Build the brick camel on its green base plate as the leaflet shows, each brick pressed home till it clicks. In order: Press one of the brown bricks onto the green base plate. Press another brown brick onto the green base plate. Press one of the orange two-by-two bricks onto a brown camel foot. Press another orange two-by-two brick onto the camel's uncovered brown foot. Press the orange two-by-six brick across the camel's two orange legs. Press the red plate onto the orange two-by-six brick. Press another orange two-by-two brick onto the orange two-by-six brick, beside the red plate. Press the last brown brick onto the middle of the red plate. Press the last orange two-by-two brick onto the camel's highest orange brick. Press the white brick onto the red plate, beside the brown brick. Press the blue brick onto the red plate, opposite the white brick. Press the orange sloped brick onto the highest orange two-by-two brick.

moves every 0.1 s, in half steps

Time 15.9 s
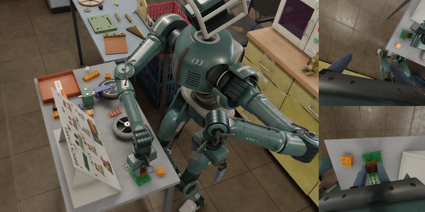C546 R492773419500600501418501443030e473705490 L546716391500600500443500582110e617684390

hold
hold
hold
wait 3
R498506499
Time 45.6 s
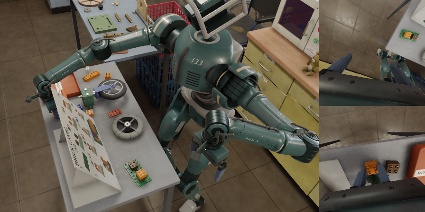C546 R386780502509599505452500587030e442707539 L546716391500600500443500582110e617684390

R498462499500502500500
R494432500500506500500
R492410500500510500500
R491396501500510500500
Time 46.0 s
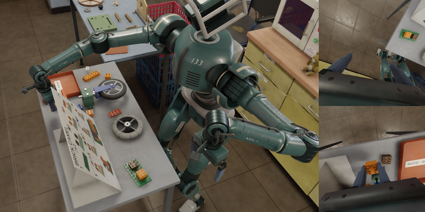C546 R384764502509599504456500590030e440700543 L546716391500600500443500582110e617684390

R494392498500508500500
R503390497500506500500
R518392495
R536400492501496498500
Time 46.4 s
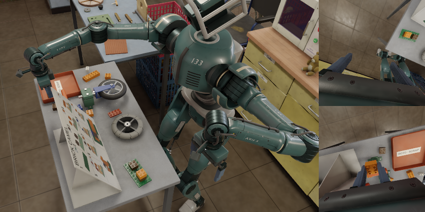C546 R387741501509600504459500591030e439689547 L546716391500600500443500582110e617684390

R552406489501490498500
R568422483500482500500
R581434481500478500500
R591446478501476498500
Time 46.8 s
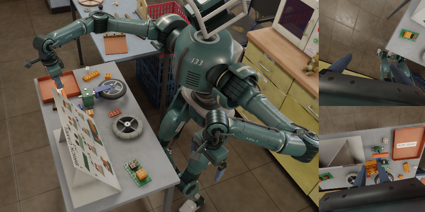C546 R400727498508600505449500586030e439682556 L546716391500600500443500582110e617684390

R596456475501474498500
R599466470501474498500
R603472465501478498500e504476501
R600480460499484497500e504468493
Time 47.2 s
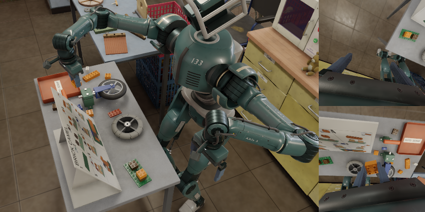C546 R423718491507599507433499574030e439678559 L546716391500600500443500582110e617684390

R598486453499490497500e503476478
R594496441499500497500e500488458
R588508431501512498500e501494444
R578522426500520500500
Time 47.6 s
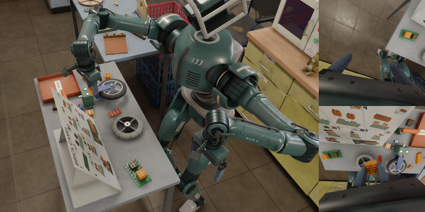C546 R442718479508599507435499576030e440674551 L546716391500600500443500582110e617684390

R570536423500522500500
R562548423498522499500
R557556426498520499500
R556564429498514499500
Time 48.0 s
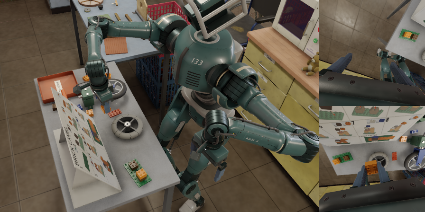C546 R454727465509599506447499585030e441677536 L546716391500600500443500582110e617684390

R555570431498508499500
R552572434
R553574437
R552574441
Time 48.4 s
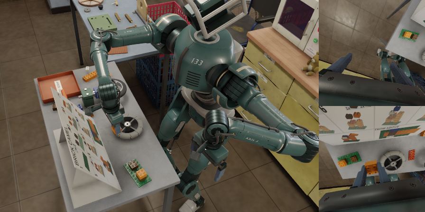C546 R467744449509599506450500586030e445685521 L546716391500600500443500582110e617684390

R554578441500498500500
R551578443500494500500
R551578445498492499500
R548576448498494499500
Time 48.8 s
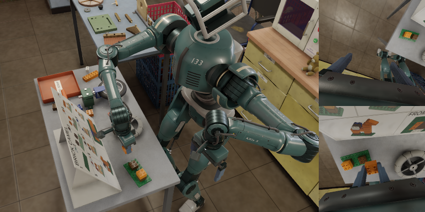C546 R477761437509599506446500584030e453694507 L546716391500600500443500582110e617684390

R541570456498494499500
R528552469
R516534482499496502500
R506516494499498502500
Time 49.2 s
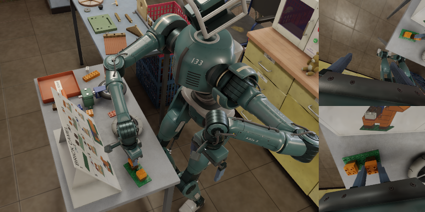C546 R483771431508599506444499583030e461701499 L546716391500600500443500582110e617684390

hold
hold
hold
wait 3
R500502500
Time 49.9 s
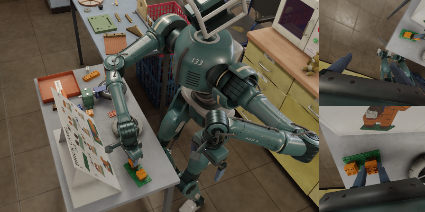C546 R483771431508599506444500583030e461701499 L546716391500600500443500582110e617684390

R500504500
R500506500
R500508500
R500508500
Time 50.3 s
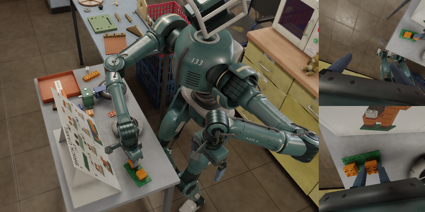C546 R483772431508599506444500583030e461702499 L546716391500600500443500582110e617684390

R500508500
R500510500
R500514500
R499520502
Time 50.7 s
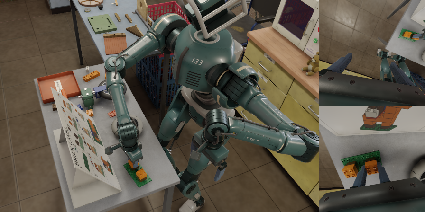C546 R483773431508599506444500583030e462702499 L546716391500600500443500582110e617684390

R499528504502500501500
R501524504
R501524504502500501500
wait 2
R499512502500500500500
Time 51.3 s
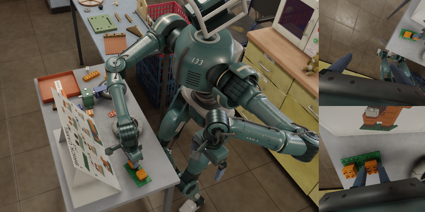C546 R483774431508599506444500583030e462703498 L546716391500600500443500582110e617684390

R500504500500500500513
R500502500
hold
hold
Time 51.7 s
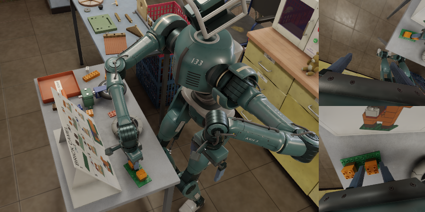C546 R483774431508599506444499583043e462703499 L546716391500600500443500582110e617684390

hold
hold
R499482502
R496462507500498500500
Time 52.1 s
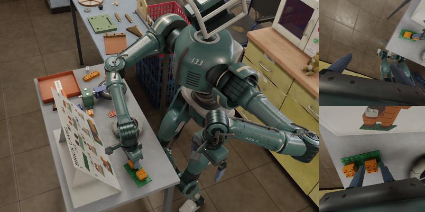C546 R483772431508599506444499583043e462702499 L546716391500600500443500582110e617684390

R488442526501492498500
R480434550501486496503
R470440577501488498500
R465454594501492498500
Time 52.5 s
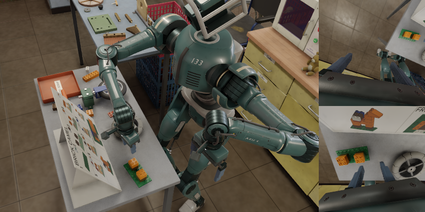C546 R479760441509599507438500578046e453695508 L546716391500600500443500582110e617684390

R461466599
R460474603503500499505
R460480603503502499500
R459482605503504499500
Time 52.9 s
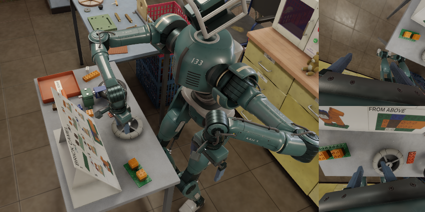C546 R470754465510599507437500578051e442690529 L546716391500600500443500582110e617684390

R458484606502504501500
R459488605502504501500
R459490605500506500500
R457492604500506500500
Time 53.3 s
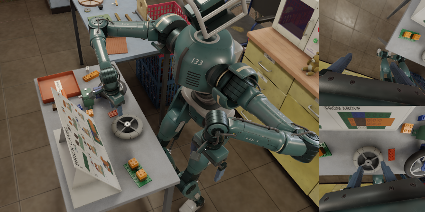C546 R461751487510599507440501580051e438688553 L546716391500600500443500582110e617684390

R457494604502506501500
R455496605502506501500
R455500603499506502500
R455504605499504502500
